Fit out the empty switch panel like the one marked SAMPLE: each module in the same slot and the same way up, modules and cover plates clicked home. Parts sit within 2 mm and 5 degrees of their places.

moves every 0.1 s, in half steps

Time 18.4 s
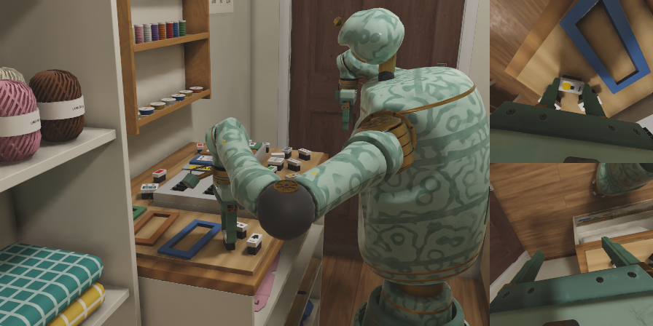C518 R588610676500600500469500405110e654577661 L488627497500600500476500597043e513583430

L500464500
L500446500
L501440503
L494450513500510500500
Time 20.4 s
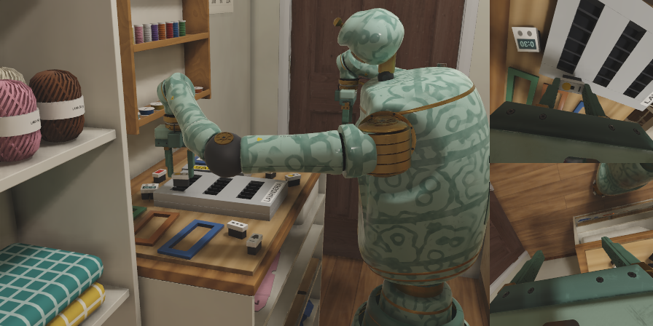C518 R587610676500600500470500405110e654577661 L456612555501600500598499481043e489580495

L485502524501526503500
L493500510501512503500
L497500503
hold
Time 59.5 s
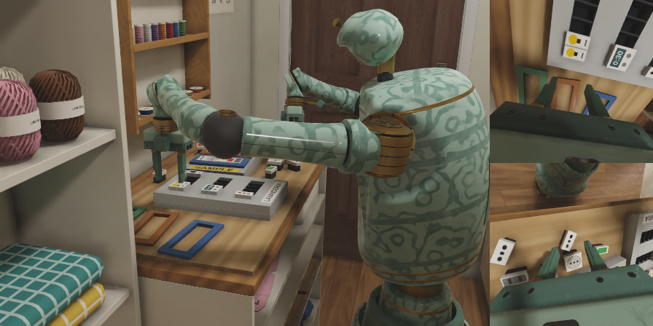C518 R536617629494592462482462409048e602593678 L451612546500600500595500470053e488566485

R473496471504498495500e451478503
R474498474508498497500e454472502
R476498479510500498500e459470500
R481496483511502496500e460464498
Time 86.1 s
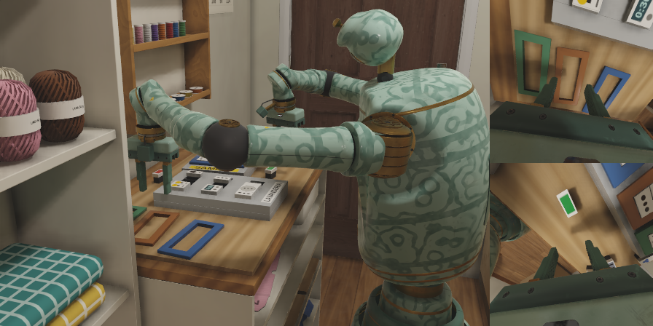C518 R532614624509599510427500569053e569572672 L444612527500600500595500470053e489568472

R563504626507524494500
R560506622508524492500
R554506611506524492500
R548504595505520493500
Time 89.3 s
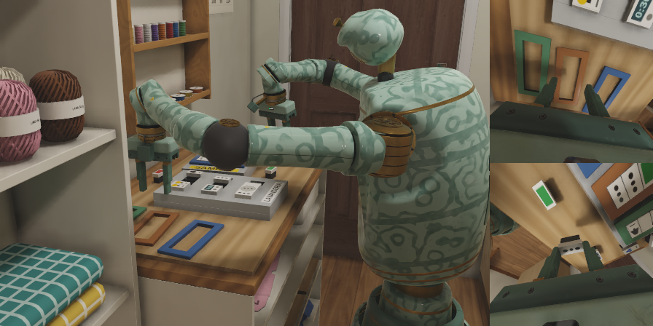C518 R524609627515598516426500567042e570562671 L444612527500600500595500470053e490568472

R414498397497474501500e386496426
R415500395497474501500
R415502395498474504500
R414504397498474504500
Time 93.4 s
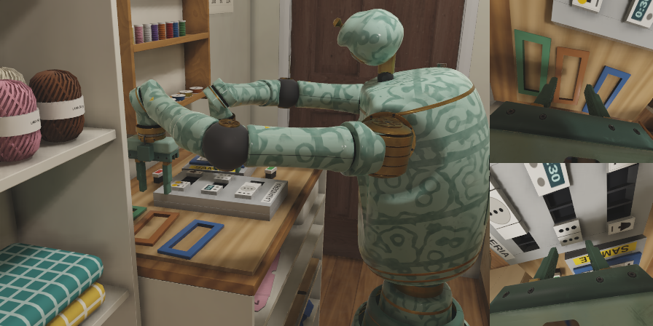C518 R486616583507598519408499538053e530571627 L444612527500600500595500470053e489568472

R553486580495548502500
R563490597495558502500
R568490604494562504500
R569492606494564504500
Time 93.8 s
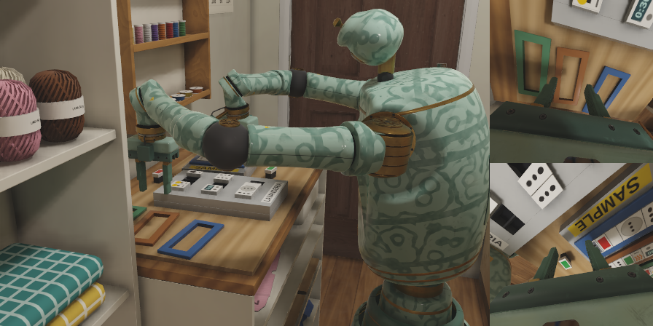C518 R498614602510599511429499571053e542566649 L444612527500600500595500470053e490568472

R569494608496566505500
R567498607496566505500
R567500607498566506500
R566502609498564506500
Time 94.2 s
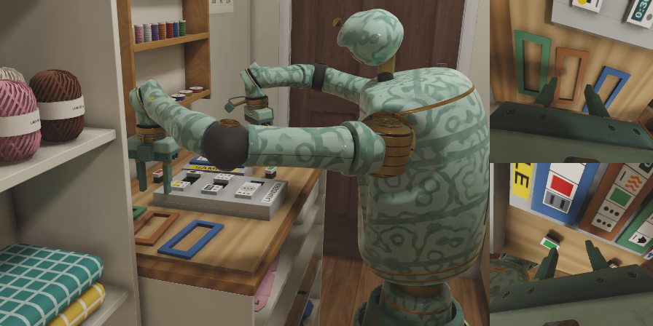C518 R512614625508600503469500595053e563566668 L444612527500600500595500470053e489568472

R566504609499564506500
R566506609499564506500
R565506607502564505500
R558506597502558505500
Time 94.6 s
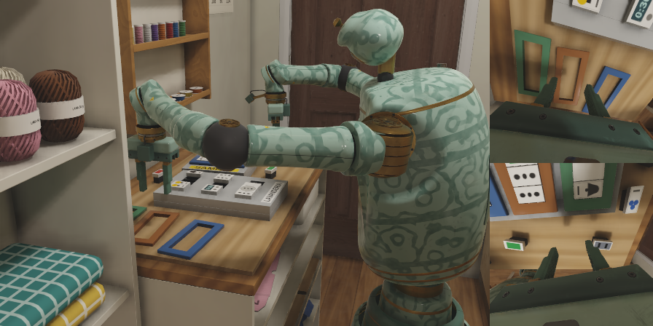C518 R526615647503600499515501599053e589568678 L444612527500600500595500470053e489568472

R548506584502550505500
R535506559503534503500
R522502536502520501500
R511500516
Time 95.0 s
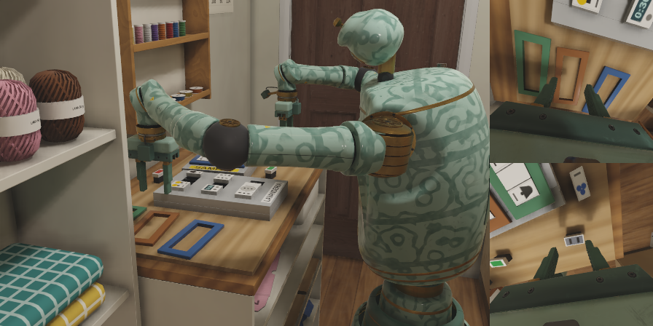C518 R533616660500600499541501591053e603570680 L445612527500600500595500470053e489568472

R504500506502504501500
hold
hold
R501518498
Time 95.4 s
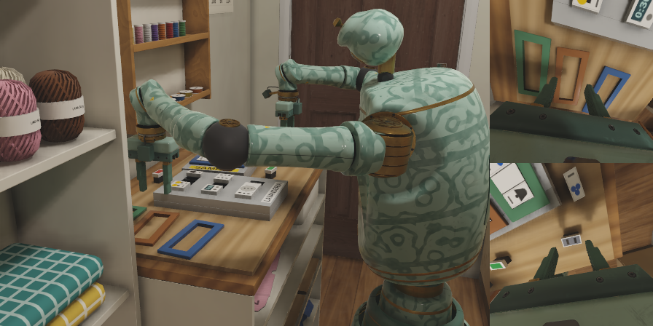C518 R534616661499600500542500591053e604570680 L444612527500600500595500470053e490568472

R503538499
R503544499
R503538499
R501528498500500500500
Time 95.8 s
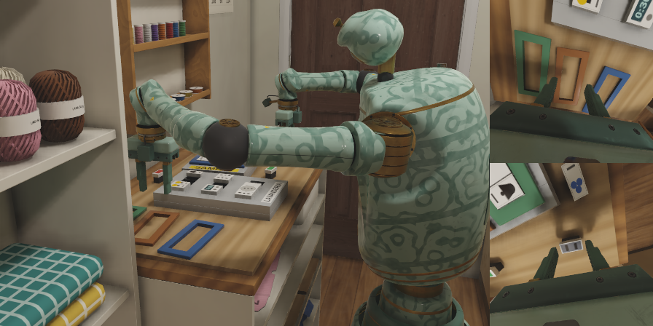C518 R534624661500600500542500591053e604573680 L444612527500600500595500470053e489568472

R500518500500500500460
R500508500500500500460
R503502499500500500460
R503500499500500500490
R503498499500500500490
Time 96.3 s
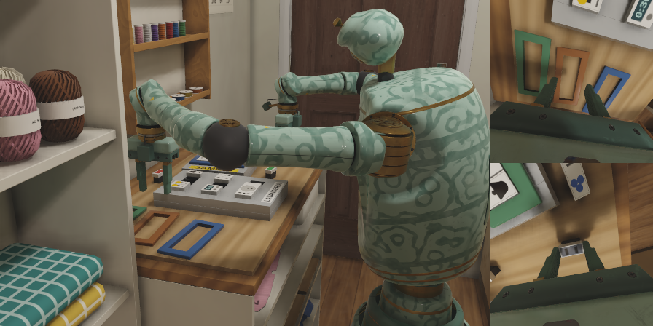C518 R534627661500600500542500591043e604573680 L444612527500600500595500470053e490568472

R503482499500500500490
R500462500
R500444500
R499438497500498500500
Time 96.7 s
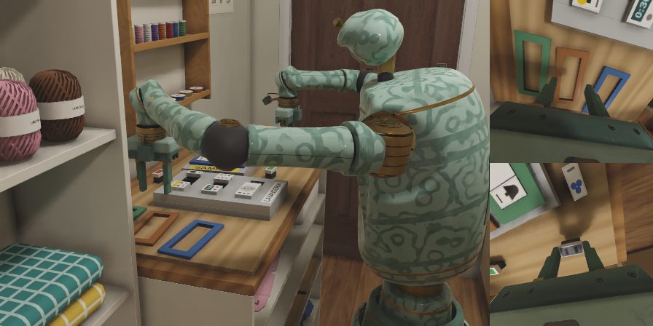C518 R534620661500600500542500591043e604572680 L444612527500600500595500470053e489568472

R496450483500490500500
R490466463501480498500
R480478435501466498500
R473482412500452500500e440480493
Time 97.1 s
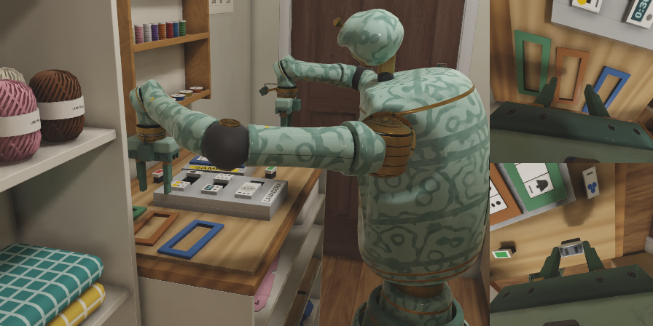C518 R532612654500600501529499596043e598569680 L445612527500600500595500470053e490568472

R467488394498442499500
R467490385497438501500
R464494382497436501500
R464496382497436501500
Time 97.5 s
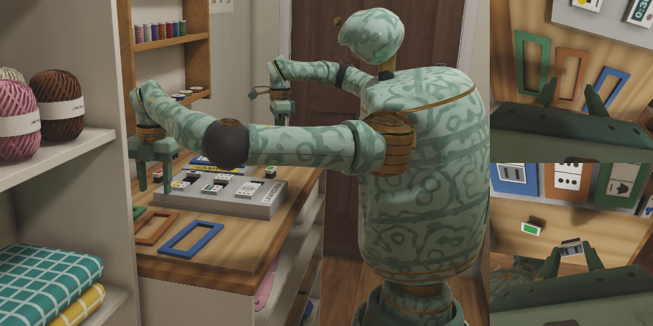C518 R524610630500600500485500599043e579566676 L444612527500600500595500470053e490567472

R464498382498436499500
R464498382497436501500
R464502382497436501500
R464504382497436501500
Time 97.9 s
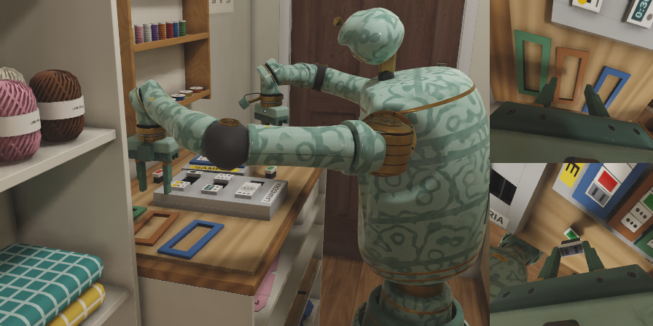C518 R516610606501600500442500581043e557566664 L444612527500600500595500470053e490567472

R464506382499436502500
R463506384498436504500
R467506396497442501500
R471506411497452501500
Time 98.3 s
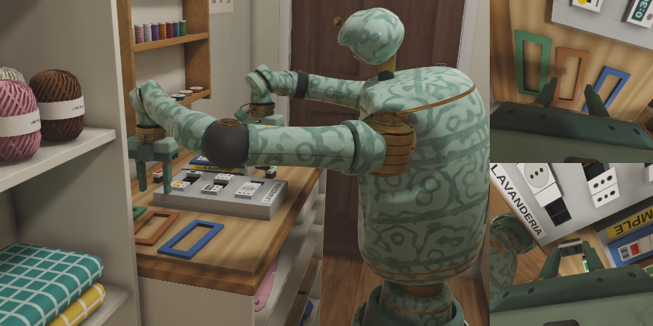C518 R509611582501600501412500548043e539569646 L444612527500600500595500470053e490567472

R480504437497466501500
R488502462499480502500
R496502485499492502500
R500500496
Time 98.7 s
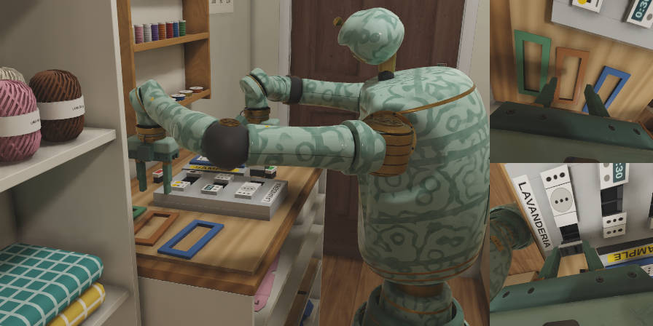C518 R506612573500600500405500532043e534571637 L444612527500600500595500470053e490567472

hold
hold
R498508499
R499516497501500503500
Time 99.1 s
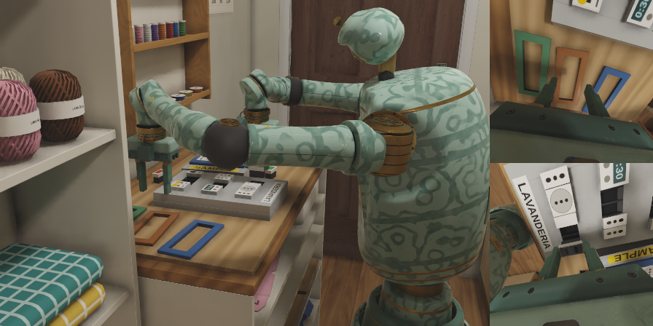C518 R505613572500600500405500532043e534572637 L444612527500600500595500470053e490567472

R499518497
R501516498
R502516501
R502516501
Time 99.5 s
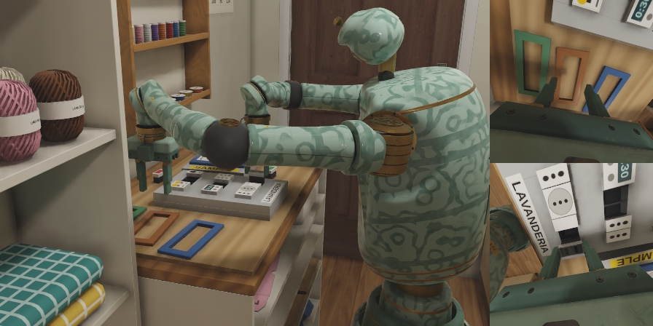C518 R505617572499600501405499532043e534575637 L444612527500600500595500470053e490567472

R500520500
R500526500
R500530500
R502532501
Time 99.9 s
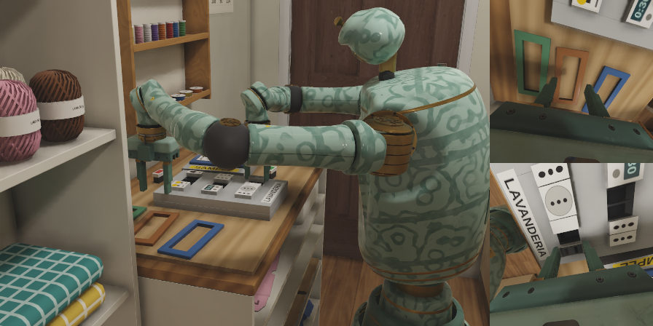C518 R505621572499600501405498532043e534578637 L445612527500600500595500470053e490567472

R502532501
R500532500
R500528500
R500526500
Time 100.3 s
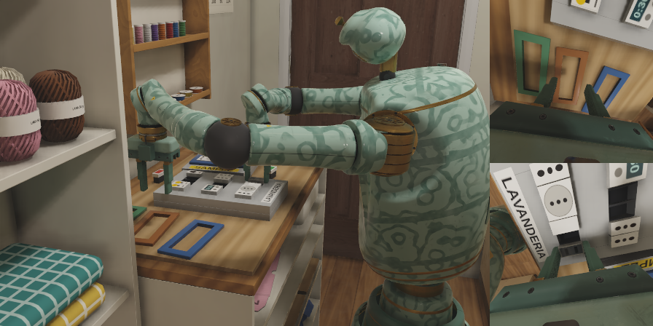C518 R505622572498600501405498532043e534580637 L445612527500600500595500470053e490567472

R500516500
R502504501
R502502501
hold
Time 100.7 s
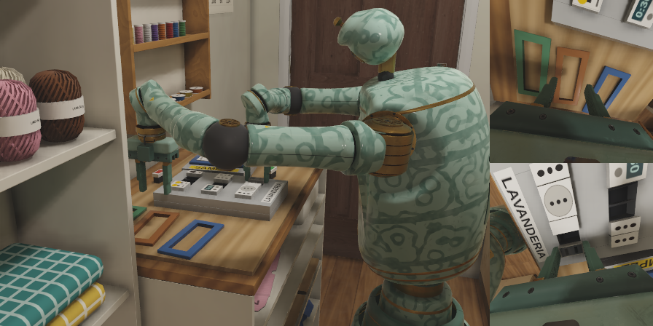C518 R505622572498600501405498532043e534579637 L444612527500600500595500470053e490568472

hold
hold
R500500500501500498510
R500496500
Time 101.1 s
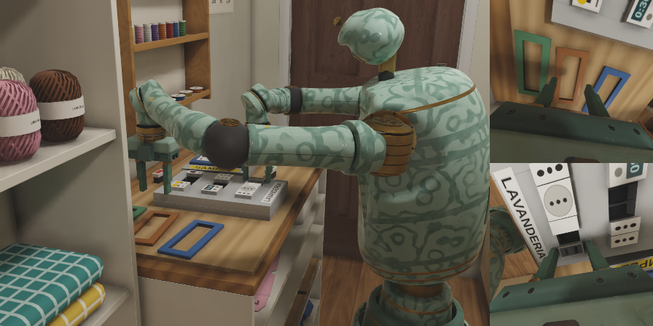C518 R505622572499600501405499532053e534579637 L444612527500600500595500470053e490567472

R500486500
R503472499
R503464499
R502460501498500499500
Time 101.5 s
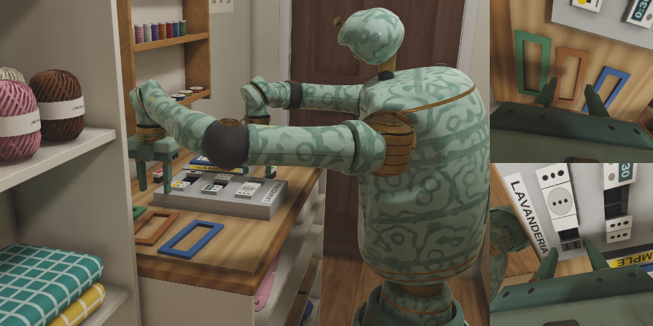C518 R505616572499600501405499532053e534575637 L444612527500600500595500470053e490567472

R502468501
R502476501499500497500
R501488498
R501494498
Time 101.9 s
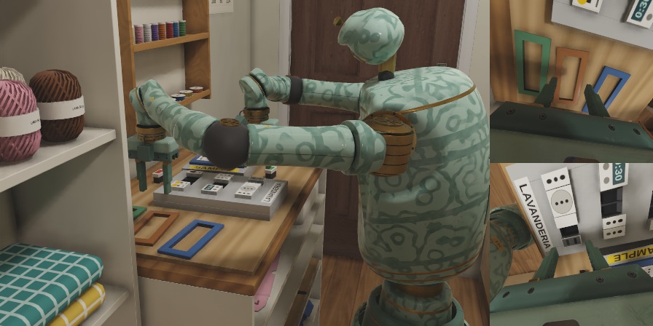C518 R505612572500600500405500532053e534571637 L444612527500600500595500470053e490567472

hold
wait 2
B502499500
B506496500
B510493500
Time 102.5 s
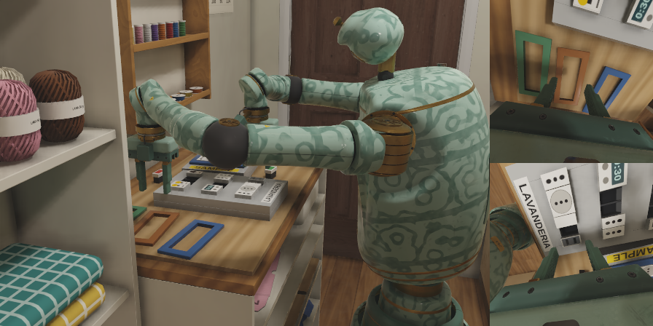C518 R505612573500600500405500532053e533571638 L444612527500600500595500470053e489567473

B513491499
B516489499
B518488500
B518487500
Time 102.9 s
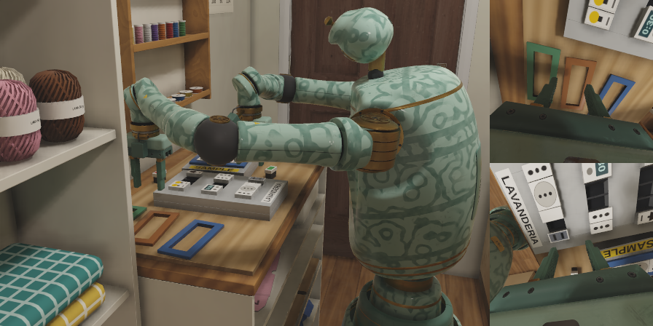C518 R500612579500600500405500532053e529571644 L439612534500600500595500470053e484567479

B518488499
B517489499
B514490499
B511492500
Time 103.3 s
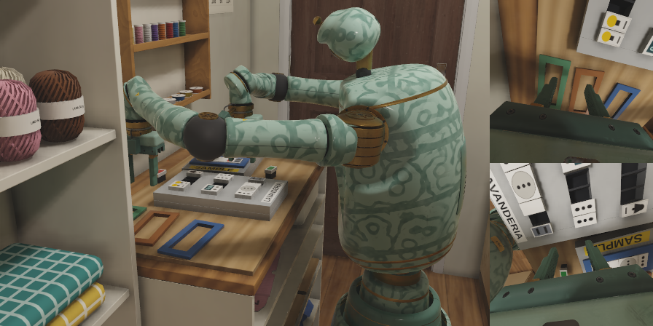C518 R495612586500600500405501532053e524571651 L434612541500600500595500469053e479567486

B507495500
hold
hold
hold
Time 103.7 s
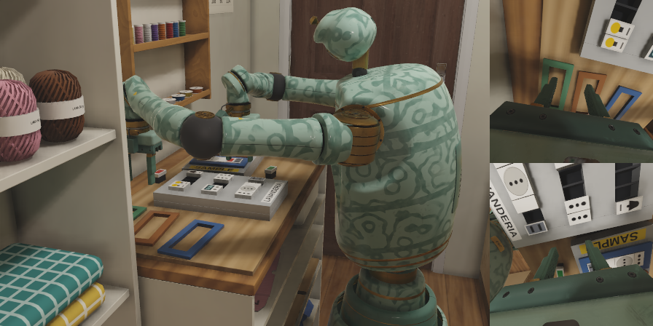C518 R494612588500600500405500532053e523571653 L432612543500600500595500469053e478567488

hold
hold
hold
hold
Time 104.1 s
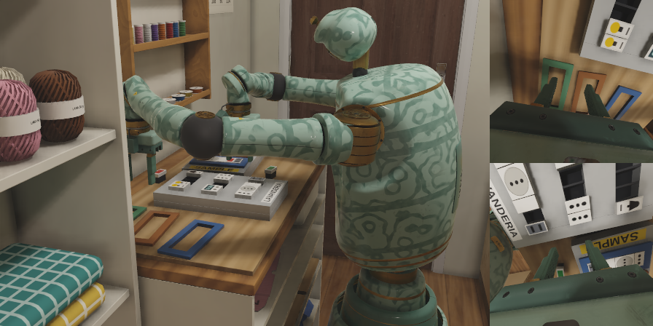C518 R494612588500600500405500532053e523571653 L433612543500600500595500469053e478567488

R496496518500506500500 L515498511500508500500
R489494541500514500500 L533498525500518500500
R480492572500526500500 L557496544500532500500
R472490595500536500500 L577494559500544500500
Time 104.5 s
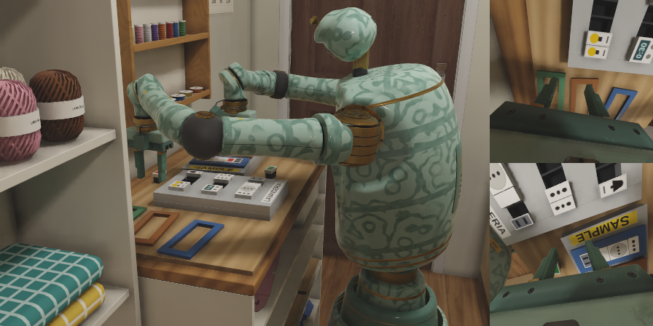C518 R490611599501600500411501545053e526570658 L441611550500600500589500454053e477567488

R466490614502542501500 L590496570500552500500
R464494624502544501500 L596498575500556500500
R462500627502546501500 L600498576501558498500
R462506623500544500500 L602498577501560498500
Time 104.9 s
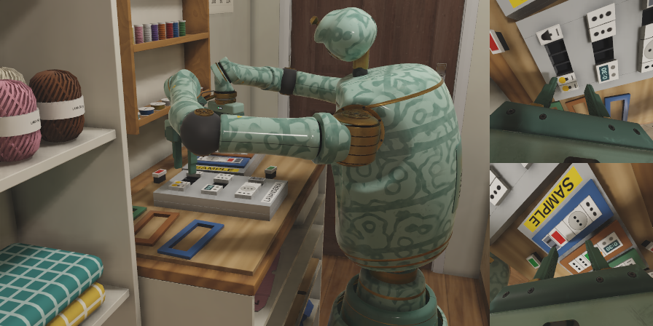C518 R483610625500600500430500571053e535570671 L461611565499600500563500422053e477568494

R467508612500540500500 L600500576501560498500
R472510595502534501500 L600502576501558498500
R480508566502524501500 L599502578501558498500
R488504538502514501500 L599504578500558500500
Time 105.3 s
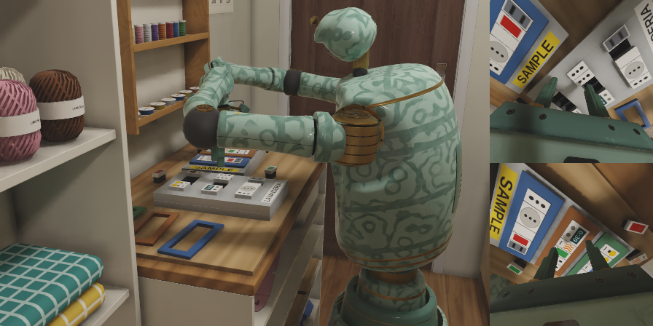C518 R477612643500600499447501585053e540571676 L482612582500600500524500403053e476568509

R495500517 L600506576500558500500
R498500504502502501500 L600508576501558498500e518524593
L600510576501558498500
L598512575501556498500
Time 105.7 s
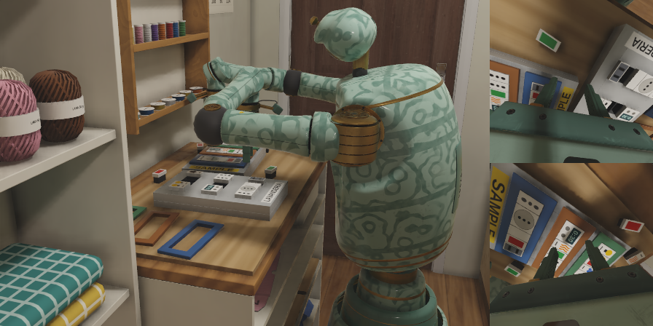C518 R477612644500600500448500586053e540571676 L500614596500600499487499401053e480572528

R503498499 L589510567502550501500
L576508557502542501500
L553506538503530499500
L532504522501518498500
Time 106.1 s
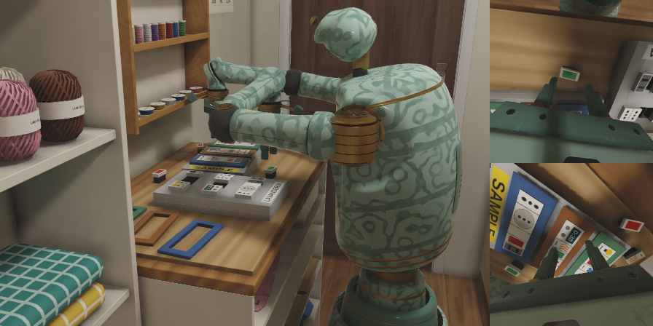C518 R477612644500600500448500585053e540571676 L516616609500600500455500410053e487575543

L513502510500508500500
hold
hold
hold
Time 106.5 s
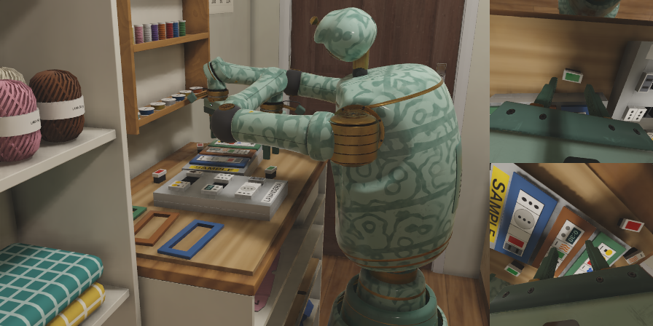C518 R477612644500600500448500585053e540571676 L517616609500600500454500411053e489575545

hold
hold
R503498499
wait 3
L502518496
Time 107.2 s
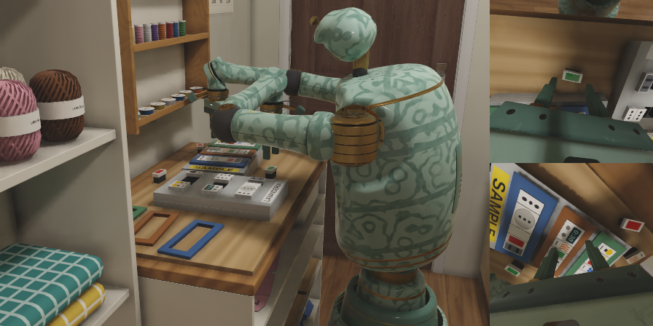C518 R477612644500600500448500585053e540571676 L517616609500600500454500411053e489575545

L502538494e499538493
L502544496e501546494
L503538499
R501498498 L503528499
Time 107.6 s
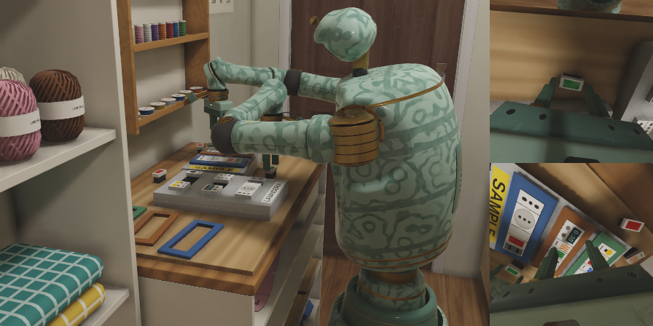C518 R477612644500600500448500585053e540571676 L517625609500600499454500411053e489583544

L503518499502500501460
L500508500502500501460
L500502500500500500460
L500500500500500500490
L500498500500500500490
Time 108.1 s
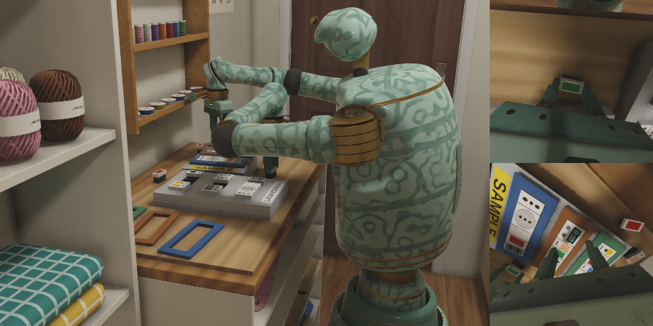C518 R477612644500600500448500585053e540571676 L517627609500600500454500411043e489585544

L500482500500500500490
L501462498
L501444498
L501438498500498500500
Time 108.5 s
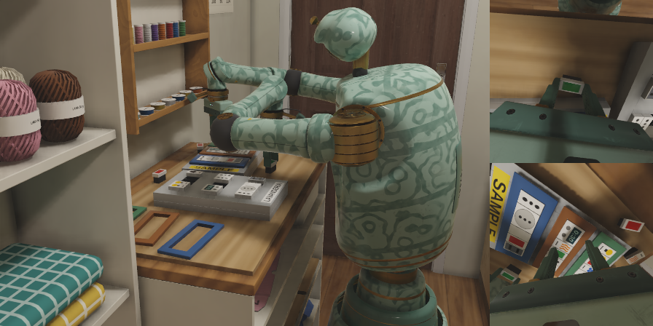C518 R477612644500600500448500585053e540571676 L517620609500600500454500411043e488579544

L493448491500488500500
L483464479500476500500
L468478464500458500500
L457484453498442499500e474472445
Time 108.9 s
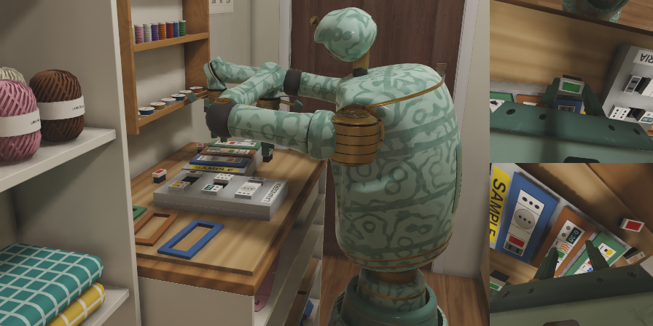C518 R477612644500600500448500585053e540571676 L514612605500600501470501405043e485570540

L449488443498432499500
L446492437498426499500
L445494437500424500500
L445496437500424500500
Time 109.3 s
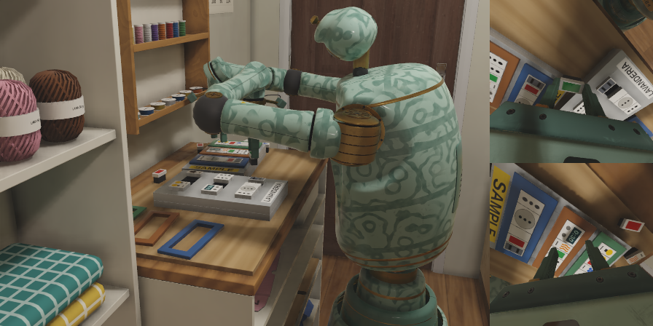C518 R477612644500600500448500585053e540571676 L502610592500600501522501402043e480564524

L445498437497422501500
L445502437497422501500e491480426
L445504437500424500500
L445506437500426500500
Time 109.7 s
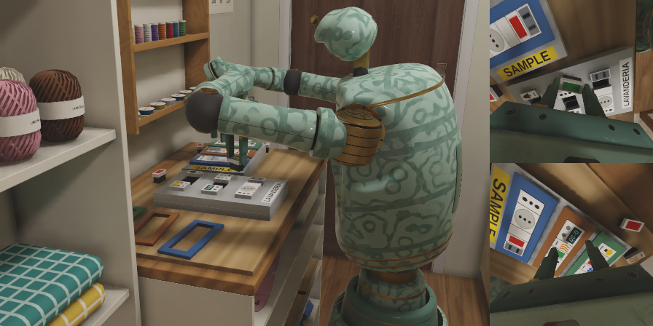C518 R477612644500600500448500585053e540571676 L491610579500600501571500430043e477559508

L449506443498432499500
L457506453497442501500
L472504468499460502500
L485502480500476500500
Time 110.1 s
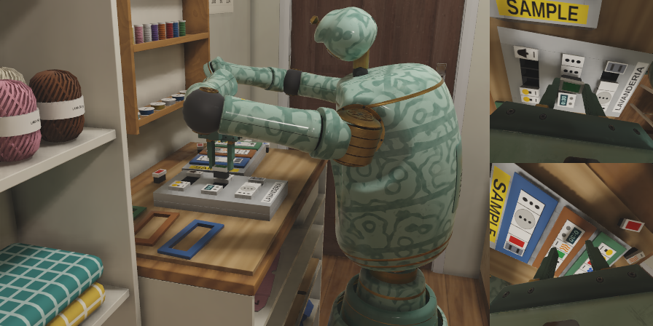C518 R477612644500600500448500585053e540571676 L481612569500600500594500465043e478557497

L493500491500490500500
hold
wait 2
L503498499500500500500
L503500499
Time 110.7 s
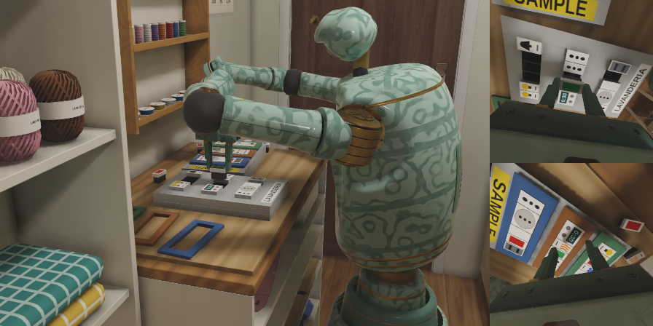C518 R477612644500600500448500585053e540571676 L480612568500600500595500469043e478557496

L502508501
L503516503
L503518503
L502516501
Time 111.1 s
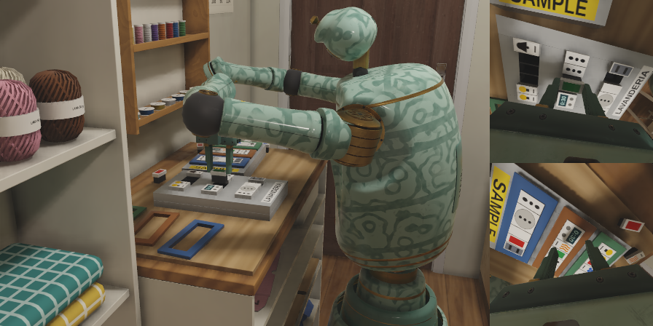C518 R477612644500600500448500585053e540571676 L481615568500600500595500470043e478559497

L501516498
L501516498
L503520499
L502524501
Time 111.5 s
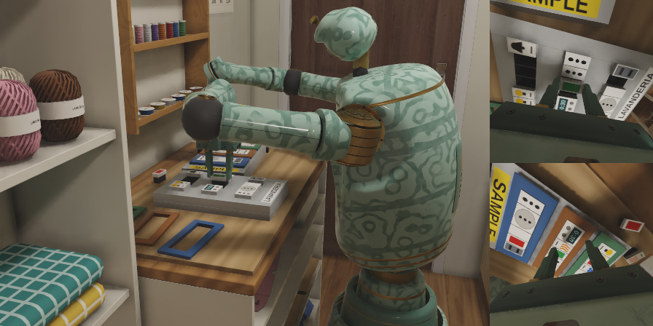C518 R477612644500600500448500585053e540571676 L481618568500600500595500469043e477561496

L502530501
L502532501
L502532501
L500530500
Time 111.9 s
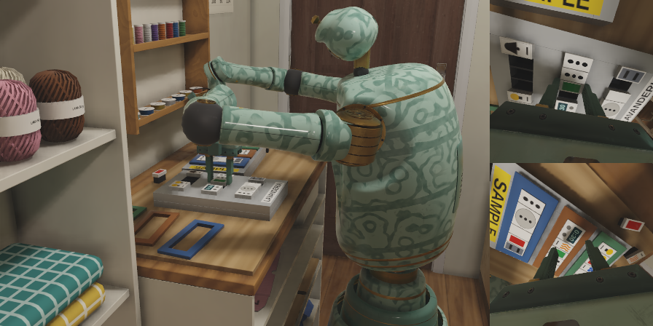C518 R477612643500600500448500585053e540571676 L481621568499600500595501470043e477563497

L500530500
L500528500
L500516500
L500506500
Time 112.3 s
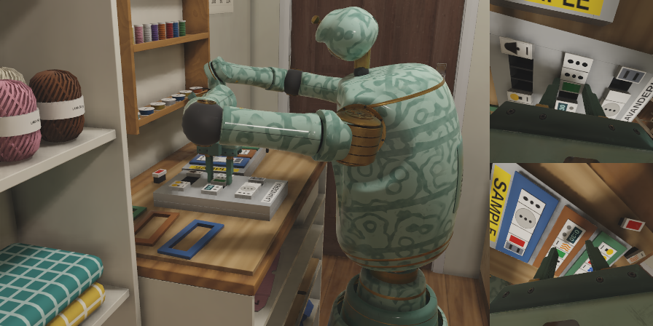C518 R477612643500600500448500585053e540571676 L481622568499600500595501470043e477563496

L502504501
hold
hold
hold
L502500501501500498510
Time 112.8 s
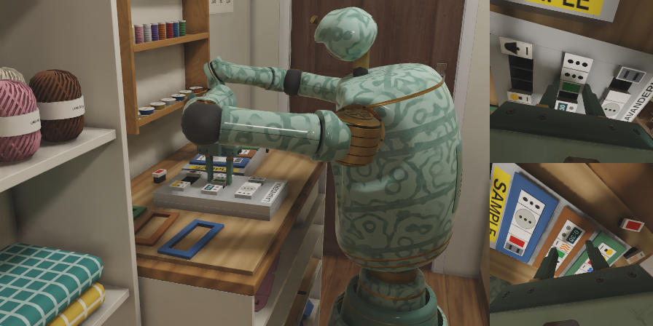C518 R477612644500600500448500585053e540571676 L481622568499600500595501469043e477563496

L502496501
L500484500
L500474500500498500500
L492474508503490499500
